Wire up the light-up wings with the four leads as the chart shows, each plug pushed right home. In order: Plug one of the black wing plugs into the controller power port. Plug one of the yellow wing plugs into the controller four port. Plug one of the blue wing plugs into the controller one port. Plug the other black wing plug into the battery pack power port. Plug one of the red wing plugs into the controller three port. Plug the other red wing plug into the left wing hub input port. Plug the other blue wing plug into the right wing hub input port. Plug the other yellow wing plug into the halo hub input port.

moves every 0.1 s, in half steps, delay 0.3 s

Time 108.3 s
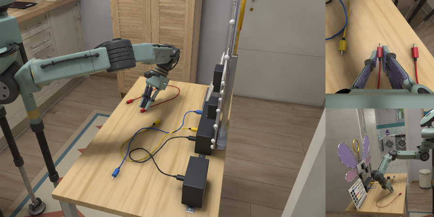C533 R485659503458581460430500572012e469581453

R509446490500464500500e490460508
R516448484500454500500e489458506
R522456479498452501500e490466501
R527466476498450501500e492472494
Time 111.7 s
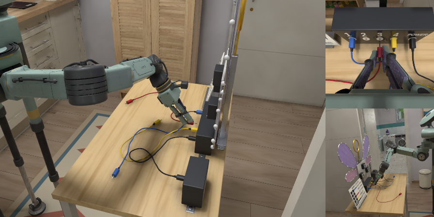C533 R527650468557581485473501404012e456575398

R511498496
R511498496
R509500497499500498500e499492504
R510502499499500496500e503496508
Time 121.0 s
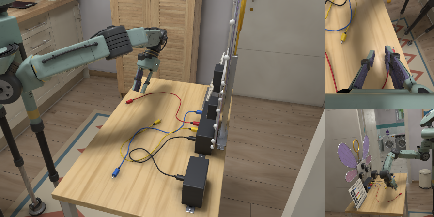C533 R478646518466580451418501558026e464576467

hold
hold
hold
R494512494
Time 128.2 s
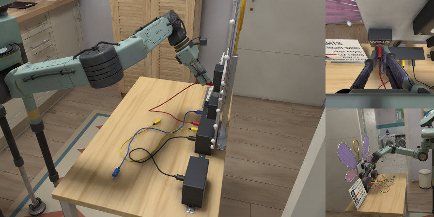C533 R544616484559579484474500404012e463572416

hold
hold
hold
R508502497
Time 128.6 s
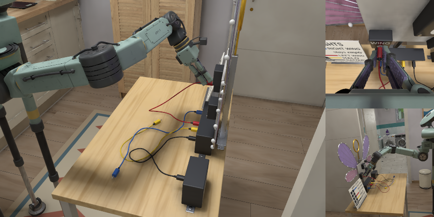C533 R545615484560578484474500403012e463572416

R500500500499500496513
R498500501
hold
hold
hold
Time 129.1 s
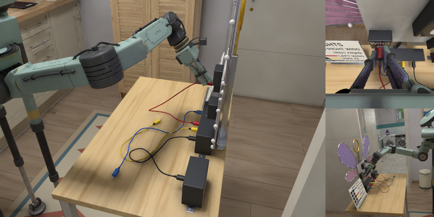C533 R545615484561578484474500403015e463572415

hold
R498502501499502498500
R496504501
R496506499
R497506499499500498500
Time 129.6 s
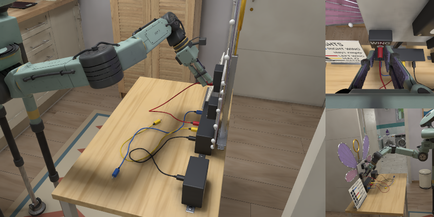C533 R545615484562577484474500403025e463572415

R499506498
R500506500499502498500
Re498494501
hold
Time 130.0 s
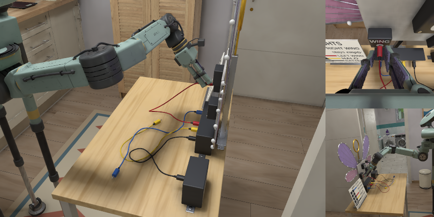C533 R544617484563576483473500404025e463572415

hold
R500500500500500500474
hold
hold
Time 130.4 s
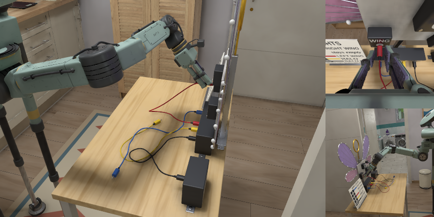C533 R544617484563576482472500404025e463572415

hold
hold
hold
hold
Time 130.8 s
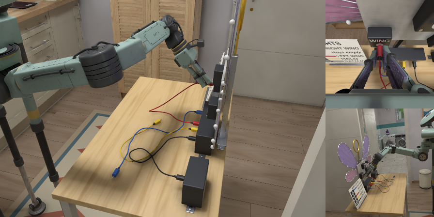C533 R544617484563576482472500404013e463572415

hold
R502500499
R504500499
R506500498
R509502497
R511502496
R513502495
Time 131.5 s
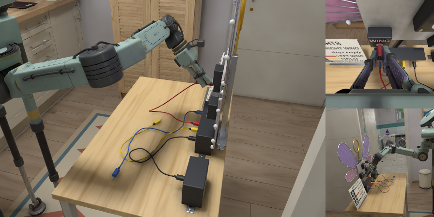C533 R544617484563576482472500404013e463572415

R517502494
R519502493
hold
hold
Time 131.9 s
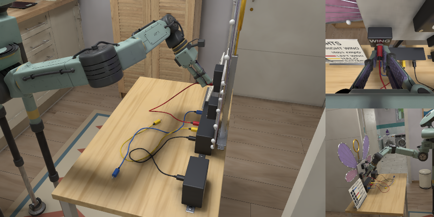C533 R544617484562576482472500404013e463572416

hold
R506502498
R500500500
R498500501
hold
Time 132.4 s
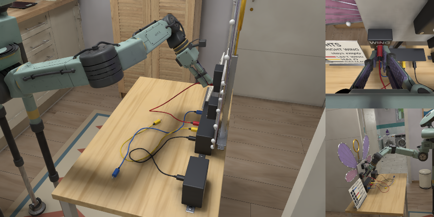C533 R545617484562576482472500404013e463572416

hold
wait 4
R496498501500500500513
hold
hold
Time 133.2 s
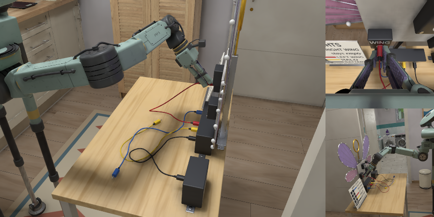C533 R545617484563576482472500404013e463572415

hold
R502502499
hold
hold
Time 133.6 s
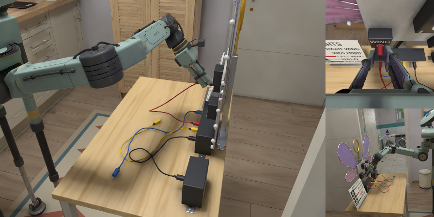C533 R545617484563576482473500404026e463572415

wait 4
R502500499
hold
hold
hold
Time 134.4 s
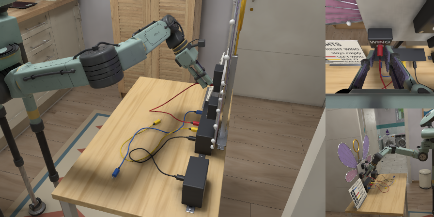C533 R545617484563576482472500404026e463572416

R486490503
R468480507500502500500
R444478515500510500500
R422486521501520502500e497474516
R405498518501528502500e500476525
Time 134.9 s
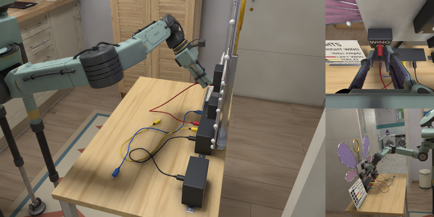C533 R545617484563576482472500404026e463572415

R402508505501536502500e502486525
R404518480501542504500e500494513
R414522454499544504500
R424524429499546504500
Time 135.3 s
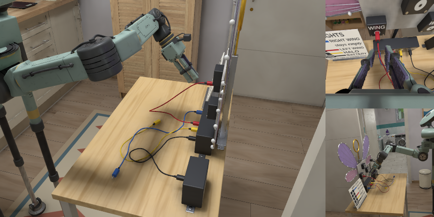C533 R532613487561576477464501407026e462567417

R433524417501548504500e486490467
R440526413501550504500e479476463
R440524413501550504500e478482461
R439524411501552504500e478494455
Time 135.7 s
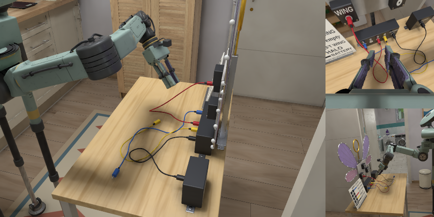C533 R513617481551577461439501421026e462567416

R439524411501552504500e472480457
R440524413501552504500e467478454
R441522415503550503500e467492448
R440524413503548503500e466506440
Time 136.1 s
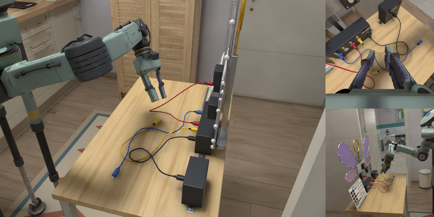C533 R498623461531578446413501451026e457564407

R442524414503548501500e463508437
R441524415501546502500e459512436
R440528413501544502500e450508435
R444536420503540501500
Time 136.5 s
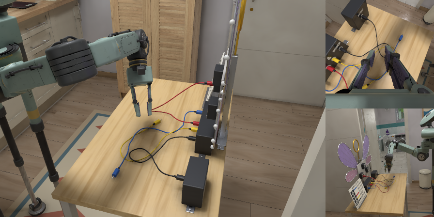C533 R487627445512580441402501480026e450561396

R448546425503538501500
R463558447501526502500
R477564470500514500500
R489552487500506500500e501522491
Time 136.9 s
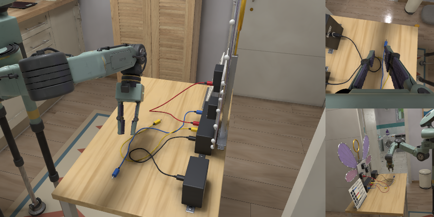C533 R473634425491581442401500516026e439564382

R496534495
R500518500
hold
hold
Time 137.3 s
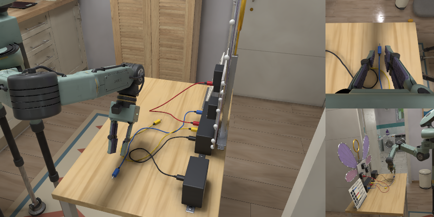C533 R467645417483581444404500529026e436570376

hold
R499512490
R496526482500502500500
R495538479e494500496
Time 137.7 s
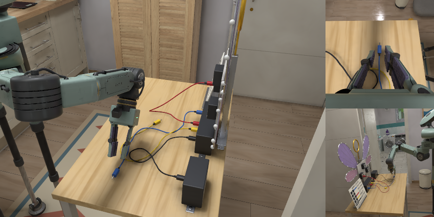C533 R467648417483581444404500529026e436571376

R496542482500502500500e500486506
R499536490e505492507
R499526496e505504502
R499514498
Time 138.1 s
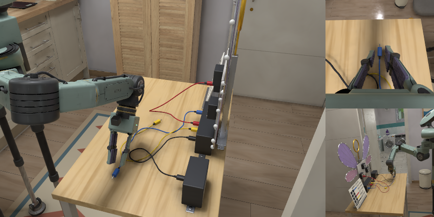C533 R466654414482581444405500530026e436572375

hold
hold
hold
R499502498500500500474
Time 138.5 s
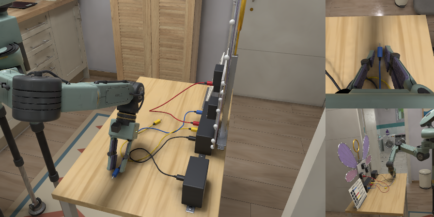C533 R466659413482581444405500530026e436572375

hold
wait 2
R500502500
hold
hold
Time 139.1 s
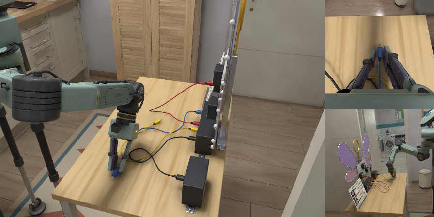C533 R466659413482581444405499530019e436572375

hold
R502484499
R504464499499498498500
R508438497500486500500
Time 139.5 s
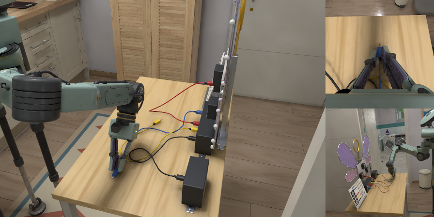C533 R466659413482581444405499530012e436572375

R511418496500472500500e466444501
R512408498500462500500e458436500
R515408499498454501500e453440498
R520412502498452501500e455460492
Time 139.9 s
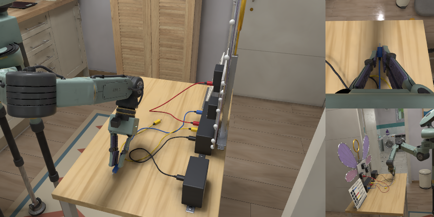C533 R467652412485581444404500526012e434567375

R525422506498454501500e469496483
R536430513500454500500e480506484
R545440520500454500500e487498494
R555452530500454500500e499492504
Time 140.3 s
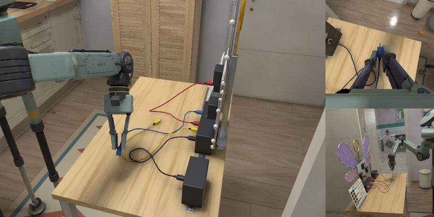C533 R469635412501581441400500499012e424556374

R561462536499452498500
R563476540499452498500
R566484543500452500500
R568492544500452500500e529540498
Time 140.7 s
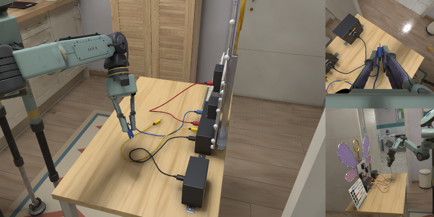C533 R477620416520581445406500466012e421556372

R569496546502452499500e532552495
R571498545501452497500
R573498546501452497500
R578500547499452498500
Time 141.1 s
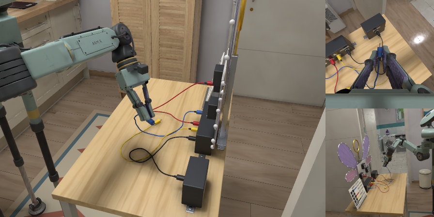C533 R493615425539581456426499433012e426559373

R584502547502454499500
R582502539502460499500
R570504531501468497500
R553504519501482497500e519510512
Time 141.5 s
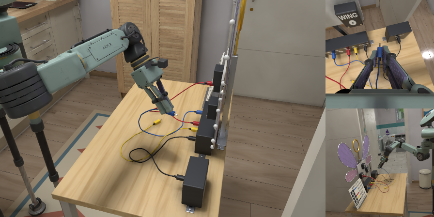C533 R508615435552581472453499412012e432566374

R536504511
R519502506
R507502502500500500500
hold
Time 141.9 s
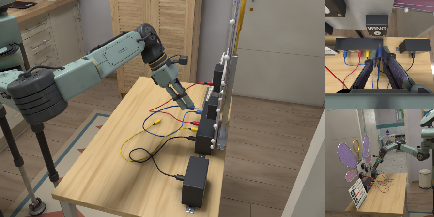C533 R523615442557581485474500403012e437571377

hold
hold
R504502499500498500500
R508502497
R511502494500498500500
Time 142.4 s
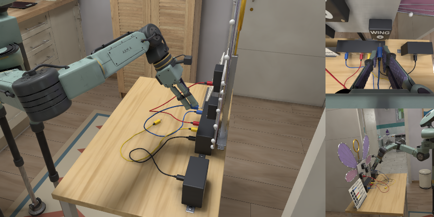C533 R526615442557581485475500403012e439571378

R511500496
R511500496
R510500499
R510500499
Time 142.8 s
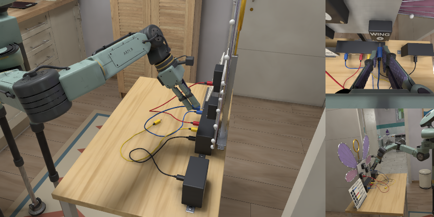C533 R528616442557581486476500403012e439571378

R511500496
R511500496499498498500
R509500497499498496500
R509500497499500492500
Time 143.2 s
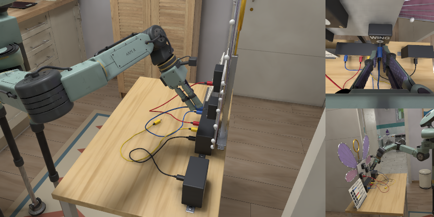C533 R530616441557581486476500403012e440572378

R509500497498500488500
R511498496497500486500
R513500495498500488500
R515500495497502491500
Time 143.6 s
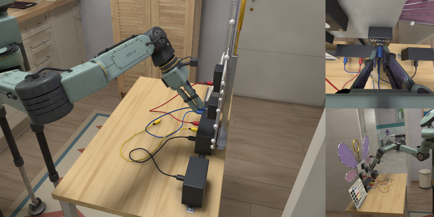C533 R531616441560579486477500403012e440573378

R517500494498502494500
R516502492
R513502493
hold
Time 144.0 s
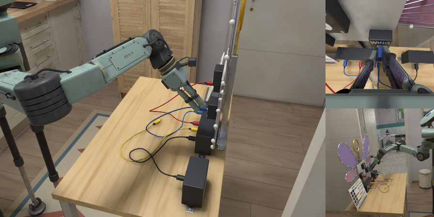C533 R532616440564575485477500403012e439573377

hold
R503502497
R497502499
hold
R497500499
hold
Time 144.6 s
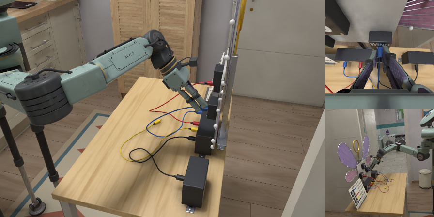C533 R533616440564575485477500403012e439573378

hold
R497500499500500500513
hold
hold
hold
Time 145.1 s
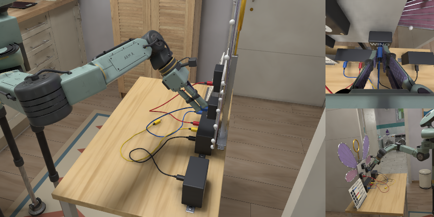C533 R533616440566574484477500403012e439573377

hold
hold
hold
hold
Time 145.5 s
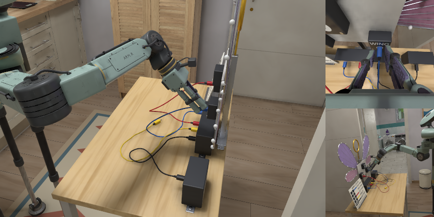C533 R533616440566574484477500403026e439573377

R485490505
R467480509e489480498
R438478517501492502500e471478485
R416488525501480502500e458488470
R405506531499468504500
R401522539500458506500
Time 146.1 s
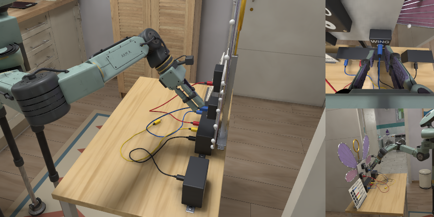C533 R530614441565574484477500403026e438572377

R408542547500450506500
R419556554500446506500
R429568559500444506500e477550476
R436574560500444506500
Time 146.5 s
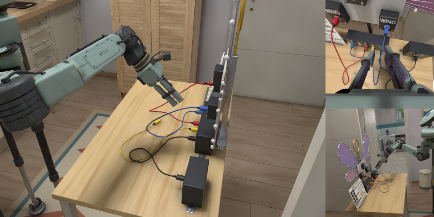C533 R511614447566575498497500400026e428572369

R445582561498444507500
R457584558498448505500
R475584549499456504500
R492576539499464504500
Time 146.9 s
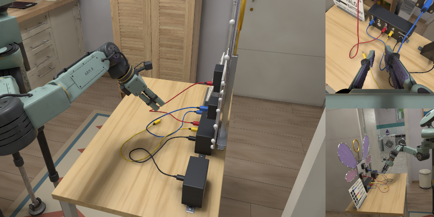C533 R495627459559578522536500407026e422582363

R504558524499476503500
R507540513498484501500
R504518505500492500500
hold
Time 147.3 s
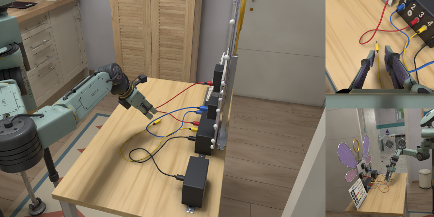C533 R490644470546580538564500423026e425593363

R500500500
R500500500
R503502501
R510508509
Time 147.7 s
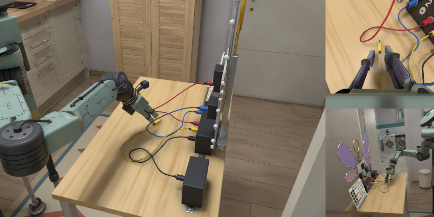C533 R490650472543580541570500428026e427596364

R517518517499500503500
R520532521
R520538521499502503500
R513534514498502501500
R506524504
